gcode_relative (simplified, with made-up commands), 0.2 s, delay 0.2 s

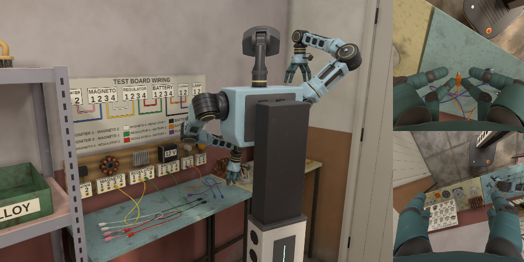R 266 -394 624, 0 0 -100, 0 100 0, 112, tips 19 -66 131, 19 66 131, -19 66 131, -19 -66 131. L 351 -54 61, 10 7 -99, -70 72 -2, 29, tips 19 23 109, 19 -23 109, -19 -11 132, -19 11 132. Base. Camera -946 686 692, 90 -37 -22, -38 -93 -1

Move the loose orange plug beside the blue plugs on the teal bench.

T2 G91 G1 X-20.3 Y24.9 Z-0.9 A0.0 B0.1 C-12.3 S29.9
